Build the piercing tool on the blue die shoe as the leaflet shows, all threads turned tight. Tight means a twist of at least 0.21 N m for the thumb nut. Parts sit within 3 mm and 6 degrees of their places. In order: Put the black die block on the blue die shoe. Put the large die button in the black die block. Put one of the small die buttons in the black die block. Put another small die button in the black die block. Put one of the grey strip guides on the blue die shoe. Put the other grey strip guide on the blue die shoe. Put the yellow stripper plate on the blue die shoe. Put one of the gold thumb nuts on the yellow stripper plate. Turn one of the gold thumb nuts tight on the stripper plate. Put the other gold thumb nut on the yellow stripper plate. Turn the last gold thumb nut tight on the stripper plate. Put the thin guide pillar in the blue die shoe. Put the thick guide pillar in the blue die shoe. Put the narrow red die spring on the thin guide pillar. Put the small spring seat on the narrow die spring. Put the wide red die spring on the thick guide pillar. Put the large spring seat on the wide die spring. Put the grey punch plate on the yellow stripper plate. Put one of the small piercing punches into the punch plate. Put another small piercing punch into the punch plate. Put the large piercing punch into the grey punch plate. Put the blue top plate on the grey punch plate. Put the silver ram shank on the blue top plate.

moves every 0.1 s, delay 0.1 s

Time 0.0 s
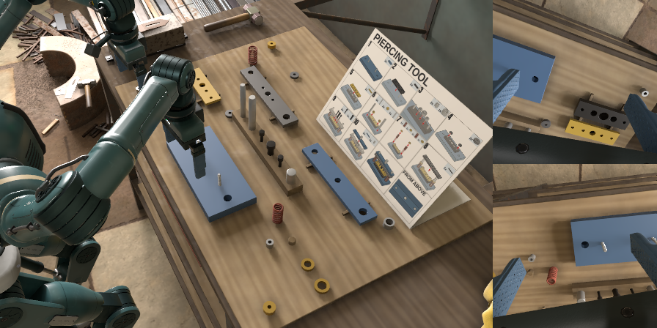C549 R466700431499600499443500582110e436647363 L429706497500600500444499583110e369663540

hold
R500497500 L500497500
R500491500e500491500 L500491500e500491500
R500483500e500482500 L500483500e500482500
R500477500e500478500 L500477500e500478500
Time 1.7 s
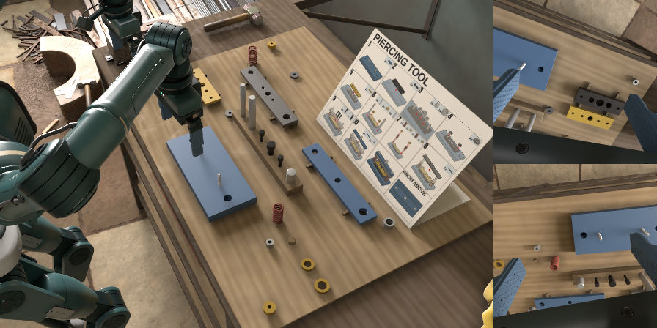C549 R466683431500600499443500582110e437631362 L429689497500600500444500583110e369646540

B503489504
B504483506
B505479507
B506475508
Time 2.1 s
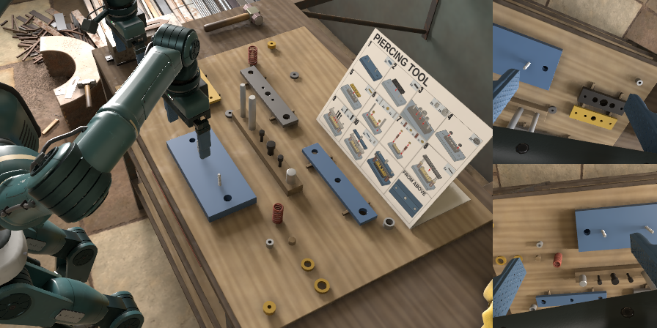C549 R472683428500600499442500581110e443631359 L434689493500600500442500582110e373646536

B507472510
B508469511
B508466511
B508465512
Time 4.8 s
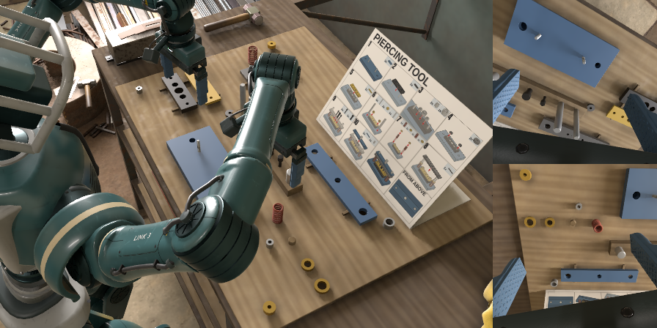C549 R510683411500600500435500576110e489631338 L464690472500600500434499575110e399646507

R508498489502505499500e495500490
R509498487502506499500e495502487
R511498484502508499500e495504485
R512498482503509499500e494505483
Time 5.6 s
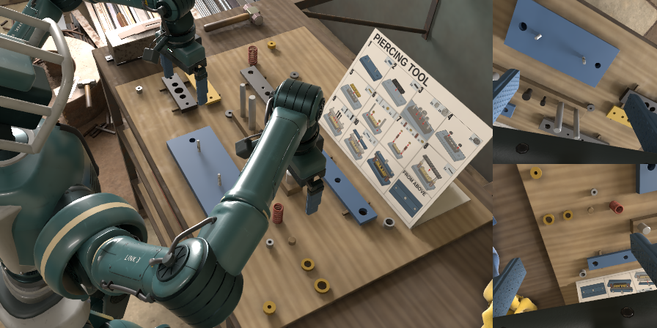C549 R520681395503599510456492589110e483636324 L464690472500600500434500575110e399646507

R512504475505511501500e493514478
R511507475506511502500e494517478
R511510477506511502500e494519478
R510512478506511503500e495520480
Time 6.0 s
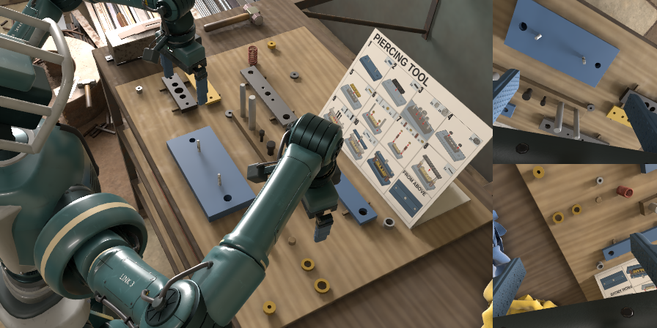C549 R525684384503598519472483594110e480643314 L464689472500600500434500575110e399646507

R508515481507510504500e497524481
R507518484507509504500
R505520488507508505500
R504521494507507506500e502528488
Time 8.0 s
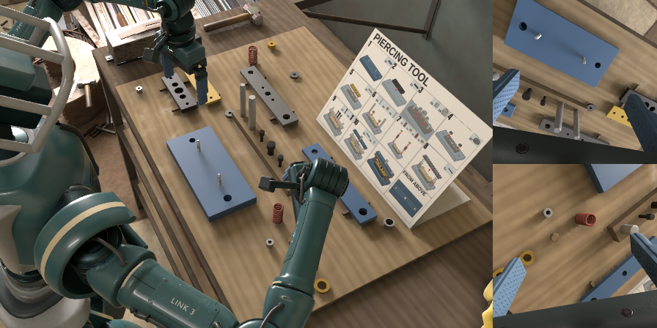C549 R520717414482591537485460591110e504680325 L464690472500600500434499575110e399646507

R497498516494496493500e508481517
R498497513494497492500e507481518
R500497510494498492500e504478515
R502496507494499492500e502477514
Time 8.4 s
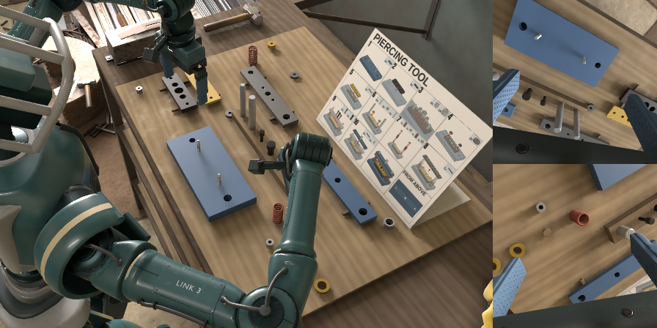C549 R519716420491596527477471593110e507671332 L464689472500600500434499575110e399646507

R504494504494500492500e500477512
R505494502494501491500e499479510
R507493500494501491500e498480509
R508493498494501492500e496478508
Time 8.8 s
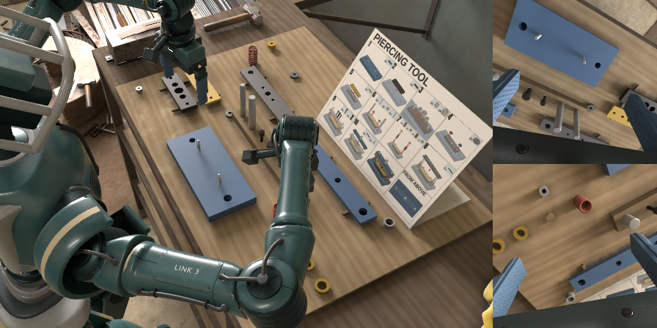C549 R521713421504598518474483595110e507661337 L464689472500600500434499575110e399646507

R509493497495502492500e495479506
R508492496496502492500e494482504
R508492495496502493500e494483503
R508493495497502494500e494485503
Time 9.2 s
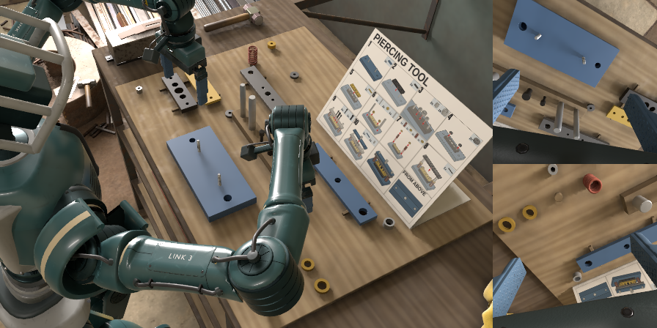C549 R526709419517598510476494597110e504653339 L464689472500600500434499575110e399646507

R508493495497502495500e494486502
R506494495497502495500e495489502
R505495496498502496500e496492501
R504496497499501497500e497494501
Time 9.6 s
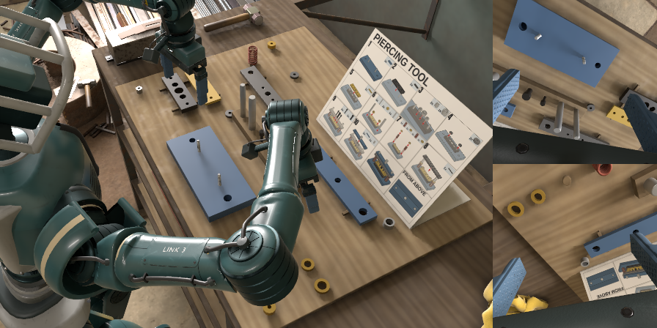C549 R528707417523597507478499598110e502648340 L464690472500600500434499575110e399646507

R503497498499501498500e498495500
Re499497501
R501500499
hold
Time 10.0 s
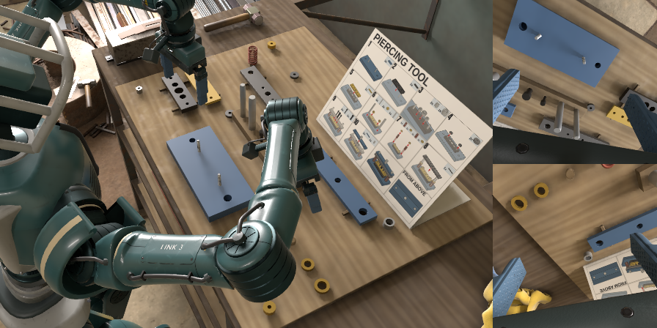C549 R529707417525597505479500598110e501646340 L464690472500600500434499575110e399646507

R500500500
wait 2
L500501501500500500460
L499505506500498500460
L497509513500496500460
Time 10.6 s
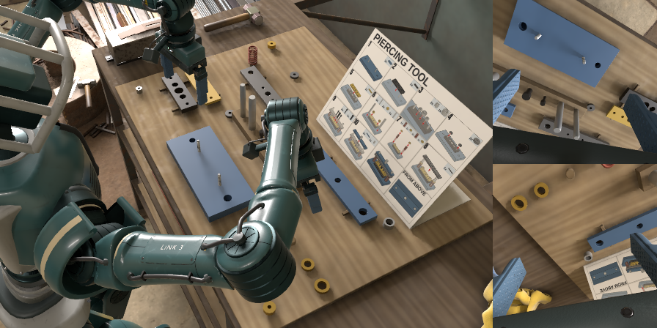C549 R529706417525597505479500598110e501646340 L464690472500600500433499575100e399647508

L495514521500494500468
L493519528500490500500
L491525535500486500500
L490529541500482500500
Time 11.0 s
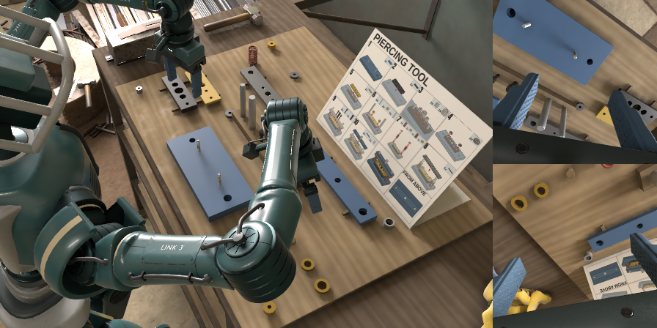C549 R529707417525597505479500598110e501646340 L461699485500600500422500563064e393652514

L490530544500478500500e479513515
L490531545500476500500
L490531544500475500500
L489531544500474500500
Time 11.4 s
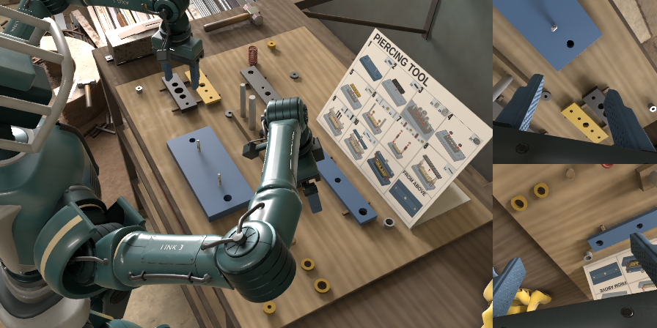C549 R529706417525597506479500598110e501646340 L457711502500600500407500537064e384658520

L489531545501473500500
L490531545501473500500
L490531544500475500500
L489530544500476500500e491513505
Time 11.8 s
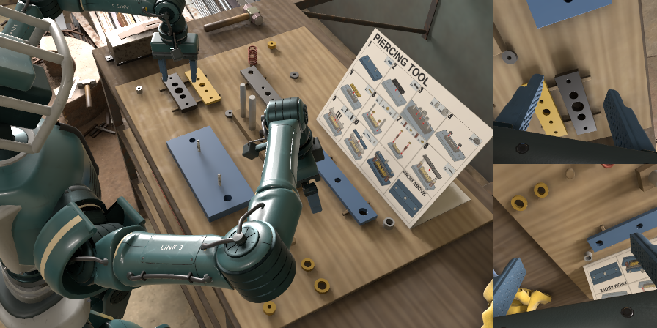C549 R529706417525597505479500598110e501646340 L453725521500600500400500496064e378666524

L489530543501478500500e494513504
L491530539501481499500e495513503
L492528532500485499500
L494525526500488500500
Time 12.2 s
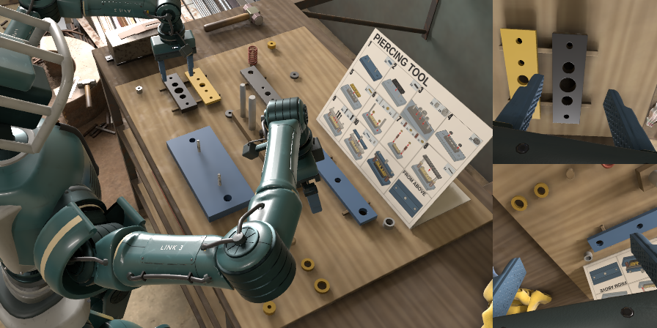C549 R529707417525597505479500598110e501647340 L449738539500600500406500465064e376672526

L496522517501492500500
L498519509501495500500
L499512505
L500507502
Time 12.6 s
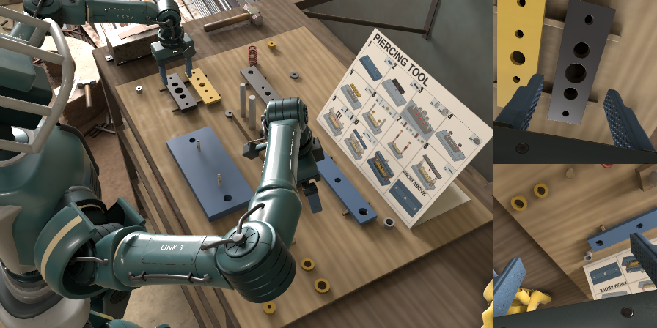C549 R529706417525597505479500598110e501647340 L447747546500600500411500455064e377676526

L501503500
L500501499500500500500
hold
hold
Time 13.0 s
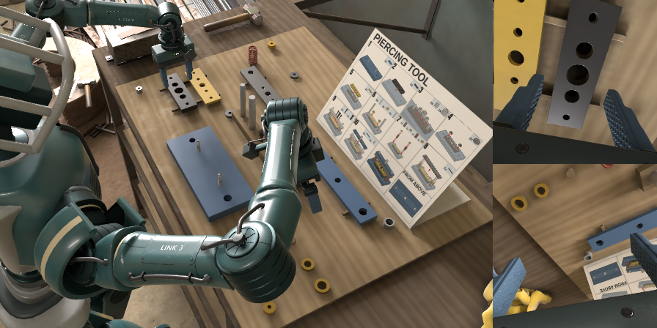C549 R529706417525597505479500598110e501647340 L447749546500600500411500455064e377676526

L500504499
L500509498
L500515498
L501519498500501500500
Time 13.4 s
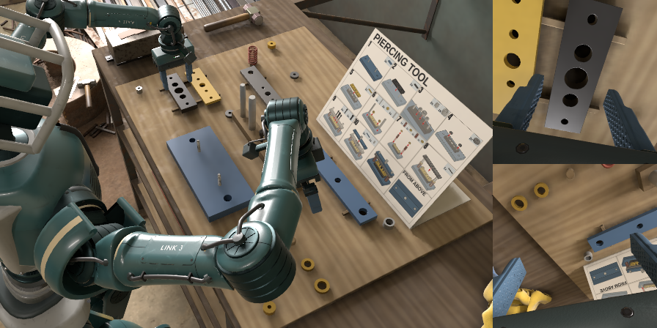C549 R529706417525597505479500598110e501647340 L447753545500600500411500455064e377678526

L501518499
L500514499
L499508500
L500504500500500500460
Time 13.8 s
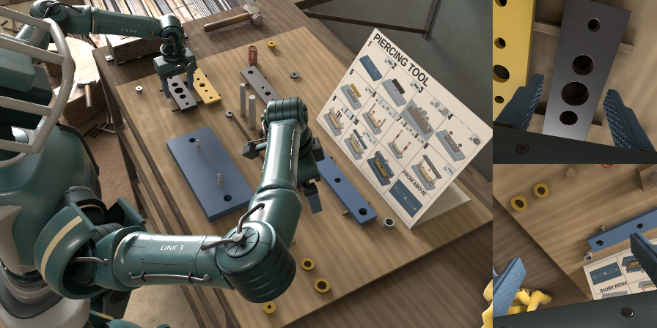C549 R529706417525597505479500598110e501647340 L447759545500600500411500455063e378681526

L500502500500500500460
L500501500500500500460
L500500500500500500460
R501500500500501500460 L500499500500500500490
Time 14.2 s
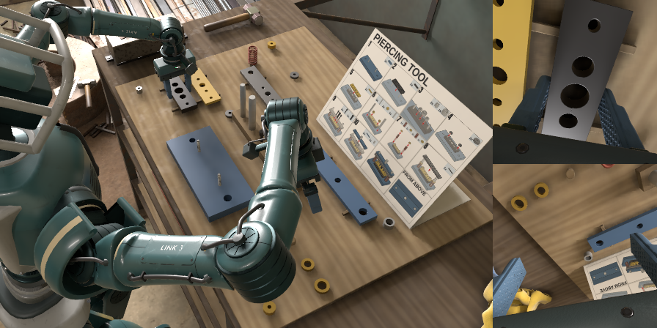C549 R529706417525597505479500598110e501647340 L447759545500600500410500455050e378681526

R506504501500505501460e504503504 L500495500500500500490
R512509502500511502460e508508509 L500489499500500500490
R517512502500517503460e511513513 L503479494
R520513502500523504460e513517516 L506473486
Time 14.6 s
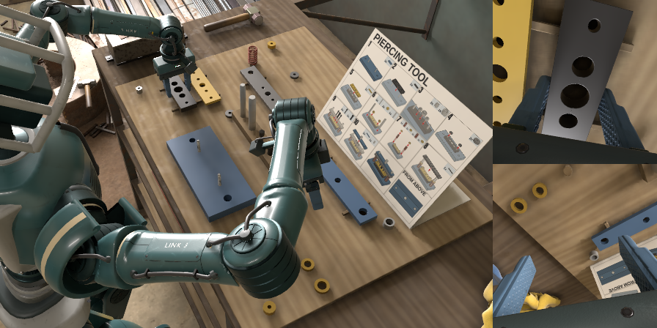C549 R534710418523597501495500600079e504650344 L447756544500600500410499455050e378679526

R522515503501529505461e514520519 L510469476
R523517503501534506500e512518520 L513473466
R522517503502536506500e508511520 L516479457
R521516504504537505500e506507520 L517484452
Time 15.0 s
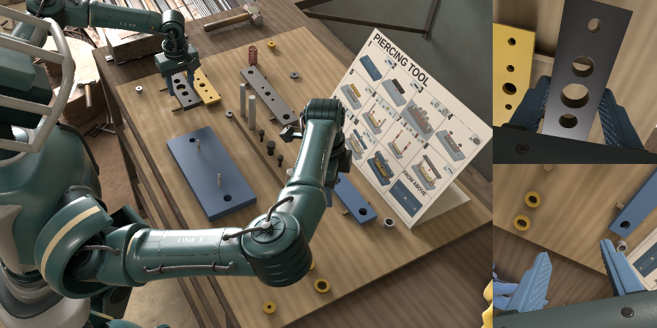C549 R544717419512599494544500590043e510657353 L452746530500600500411500455050e380673525

R520515504505537505500e505507517 L518486450
R520514505505537504500 L518488449
R520514505506537503500 L518489450
R520513505507538503500 L518489450
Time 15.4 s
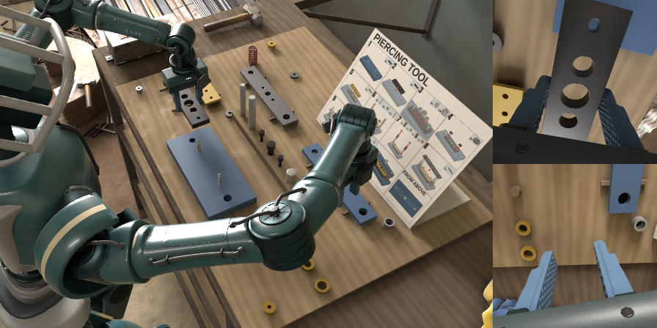C549 R554724422501600498590500544040e512661360 L461741505500600500411500455050e388670522

R520513505507537502500 L518488449e526490487
R520514506507537501500 L518489449e528489484
R521514506507537500500 L517490452e527491483
R522513506507537499500 L516492454e526495483
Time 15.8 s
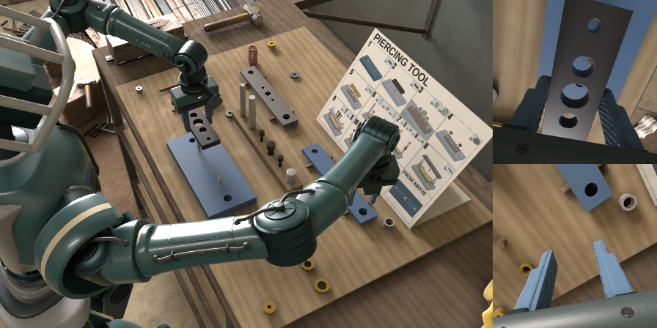C549 R562730424501600507600500495040e513665364 L468738486500600500411500455050e401666515

R523513506507537498500 L514495461e523497484
R524515505507537497500 L511499468e520499485
R524516505507536496500e502513506 L508504477e515502490
R524517505506535496500 L505508486e510504493
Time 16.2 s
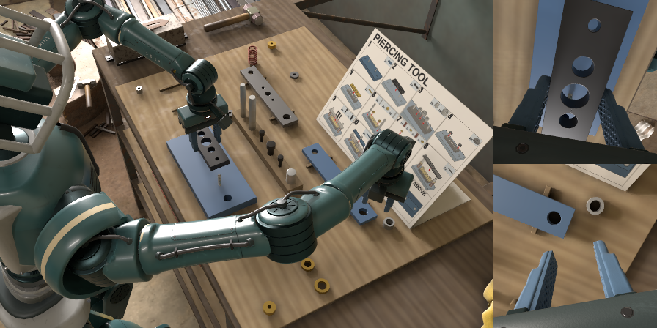C549 R573737426510599514582500442040e514670367 L473738471500600500411500455050e410666508

R523518505505531496500 L502506494
R520518503503525496500 L500503498
R514517502502520496500
R509515501502515497500
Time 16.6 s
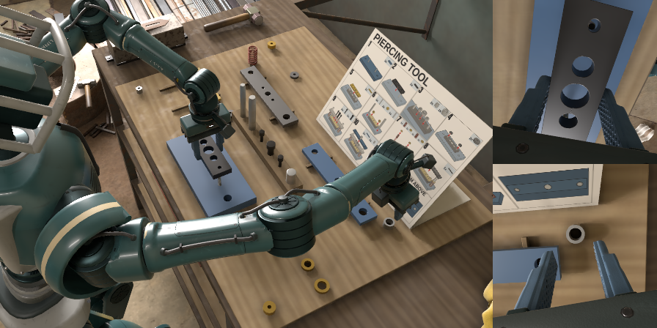C549 R581745428521597512552499415040e514675373 L473741469500600500411500455050e411667507

R505511500501508499500
R502507500
R499503500500500499500
R499500500
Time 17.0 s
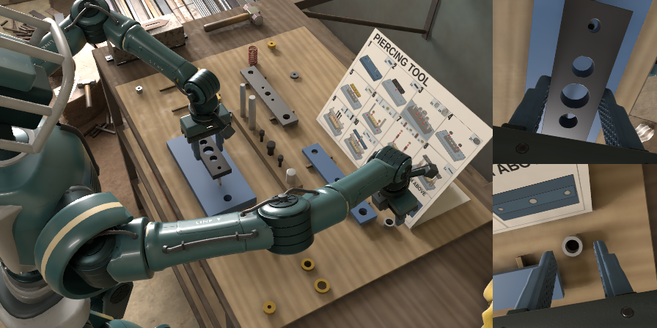C549 R583749428523597511545500411040e514677374 L473741469500600500411500455050e411667507

hold
hold
L499500501
L498502502500500499500
L498503501
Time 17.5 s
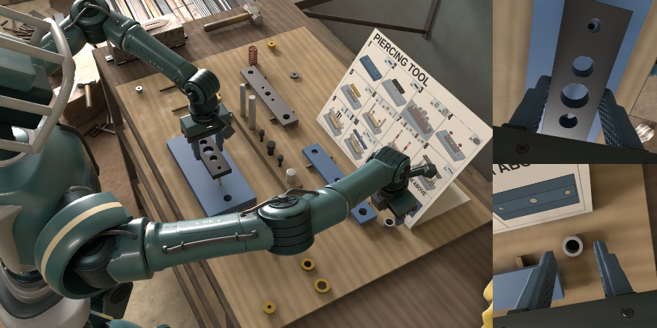C549 R583748428523597511546499411040e514676374 L473742470500600500411500455050e411668508

L499502500
L500501499
L500500499
L500500500
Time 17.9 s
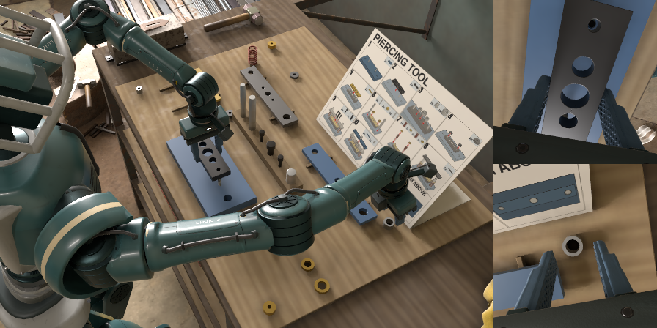C549 R583748428523597511546499411040e514676374 L472744470501600500410500455050e411669508

L500500500
L500499500
hold
hold
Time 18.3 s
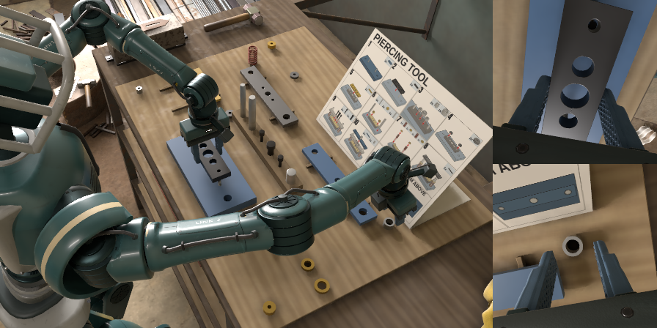C549 R583748428523597511546499411040e514676374 L473745470501600500410500455050e411669508

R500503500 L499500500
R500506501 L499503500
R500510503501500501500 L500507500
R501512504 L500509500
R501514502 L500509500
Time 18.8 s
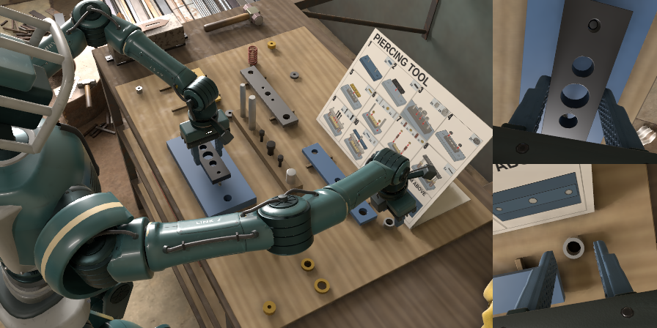C549 R583752429523597512546501411040e514680377 L472748470500600500411500455050e411671508

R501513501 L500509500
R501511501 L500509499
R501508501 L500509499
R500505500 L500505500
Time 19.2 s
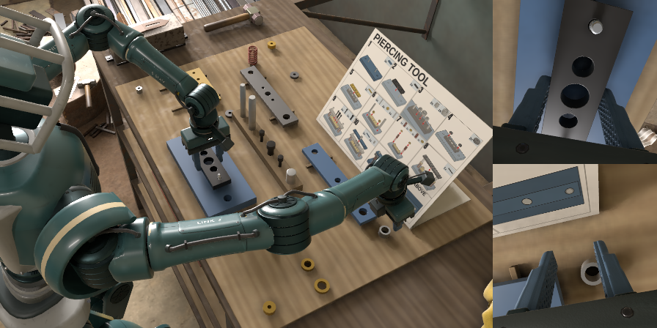C549 R583757430522597512546501411040e514683379 L473753470500600500410500455050e412674508

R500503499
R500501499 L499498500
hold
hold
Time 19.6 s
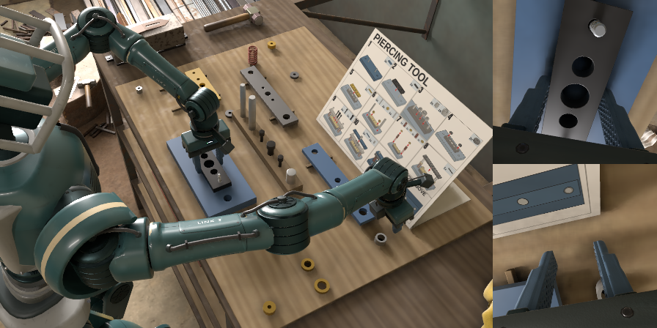C549 R584758430523597512546501411040e514684379 L472755470500600500410500455050e412675508

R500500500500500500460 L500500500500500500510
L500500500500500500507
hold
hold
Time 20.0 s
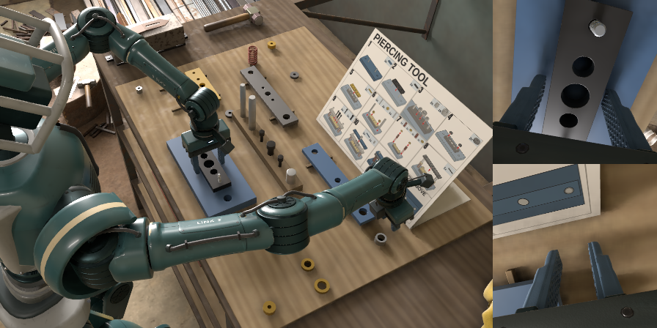C549 R584758430523597512546501411020e514684379 L473754470500600500410500455057e412675508

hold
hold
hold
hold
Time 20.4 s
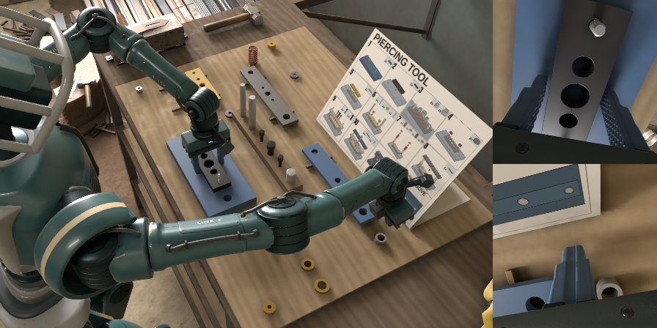C549 R584758430523597512546501411000e514684379 L472755470500600500410500455057e412675508

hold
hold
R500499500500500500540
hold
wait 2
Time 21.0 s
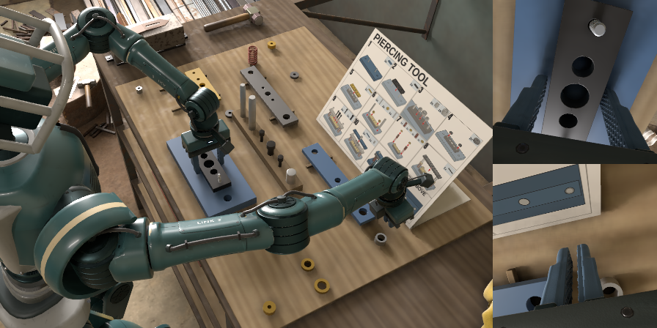C549 R584758430523597512546501411016e514684379 L472755470500600500410500455057e412675508

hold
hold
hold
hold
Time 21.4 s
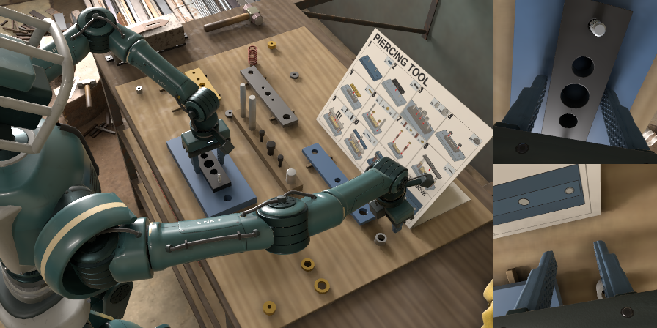C549 R584758430523597512546501411040e514684379 L472755470500600500410500455057e412675508

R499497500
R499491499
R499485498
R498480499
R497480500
